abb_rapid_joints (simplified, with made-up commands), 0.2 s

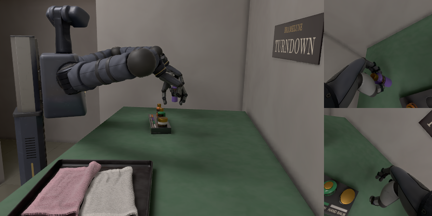R joints 112 54 -99 125 -112 89 -91, 493 -218 158, 0 0 -100, 94 -33 0, 54, tips 15 12 125, 24 81 126, 7 81 126, -10 40 66, -22 39 60. L joints 104 25 -94 91 71 -73 61, 618 46 172, 1 0 -100, -99 14 -1, 27, tips 15 -25 124, 24 -66 125, 6 -67 125, -10 -42 56, -22 -41 51. Torso joints 574. Base. Camera -15 -1383 404, 36 91 -21, 93 -36 1
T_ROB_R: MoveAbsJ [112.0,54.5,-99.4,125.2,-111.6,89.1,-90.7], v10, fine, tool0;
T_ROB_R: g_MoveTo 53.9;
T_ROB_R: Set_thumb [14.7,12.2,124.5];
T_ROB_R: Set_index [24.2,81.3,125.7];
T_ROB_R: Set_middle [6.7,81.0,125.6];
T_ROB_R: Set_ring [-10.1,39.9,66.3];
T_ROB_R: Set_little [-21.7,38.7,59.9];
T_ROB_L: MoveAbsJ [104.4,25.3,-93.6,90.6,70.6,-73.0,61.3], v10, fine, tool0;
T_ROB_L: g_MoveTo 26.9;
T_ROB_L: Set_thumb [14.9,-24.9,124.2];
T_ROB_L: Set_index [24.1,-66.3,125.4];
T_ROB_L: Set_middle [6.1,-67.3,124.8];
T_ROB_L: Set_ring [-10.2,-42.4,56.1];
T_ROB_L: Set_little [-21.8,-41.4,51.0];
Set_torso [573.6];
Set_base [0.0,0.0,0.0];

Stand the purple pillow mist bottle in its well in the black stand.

T_ROB_R: MoveAbsJ [111.4,59.8,-99.3,123.6,-112.1,84.5,-100.4], v150, fine, tool0;
T_ROB_R: g_MoveTo 54.2;
T_ROB_R: Set_thumb [14.2,12.3,124.5];
T_ROB_R: Set_index [24.2,81.7,125.7];
T_ROB_R: Set_ring [-10.2,39.8,66.2];
T_ROB_R: Set_little [-21.5,38.7,60.0];
T_ROB_L: MoveAbsJ [105.6,25.0,-91.4,97.5,72.1,-75.6,64.0], v300, fine, tool0;
T_ROB_L: g_MoveTo 12.3;
T_ROB_L: Set_thumb [16.7,-37.9,121.2];
T_ROB_L: Set_index [22.9,-58.9,123.6];
T_ROB_L: Set_middle [6.0,-62.3,123.0];
T_ROB_L: Set_ring [-10.4,-42.5,56.1];
T_ROB_L: Set_little [-21.4,-41.4,50.9];
Set_base [-0.1,0.0,0.0];
